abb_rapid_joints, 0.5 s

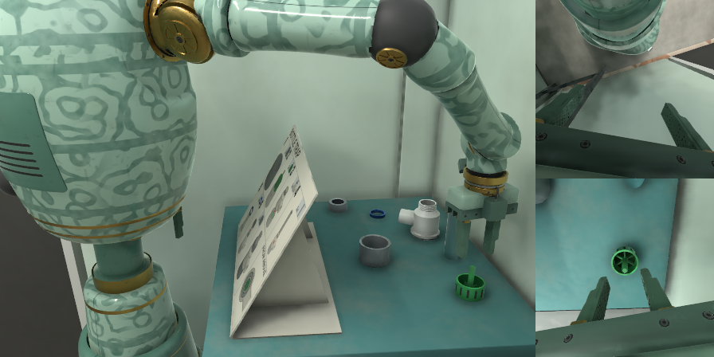R joints 27 91 -69 74 -90 57 -80, 249 -665 100, 0 0 -100, 67 -74 0, 45. L joints -18 -1 -31 112 28 -115 67, 203 77 -3, 0 -1 -100, 0 100 -1, 110. Torso joints 452. Base. Camera -561 -718 537, 80 48 -36, 50 -86 -4
T_ROB_R: MoveAbsJ [27.2,90.5,-68.5,73.8,-89.7,56.5,-79.7], vmax, fine, tool0;
T_ROB_R: g_MoveTo 44.6;
T_ROB_L: MoveAbsJ [-17.7,-0.8,-31.4,111.7,27.6,-115.5,67.2], vmax, fine, tool0;
T_ROB_L: g_MoveTo 110.0;
Set_torso [451.5];
Set_base [0.0,0.0,0.0];

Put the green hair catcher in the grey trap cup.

T_ROB_R: MoveAbsJ [25.6,83.6,-69.3,65.9,-88.2,53.6,-82.0], vmax, fine, tool0;
Set_base [0.2,0.0,0.0];
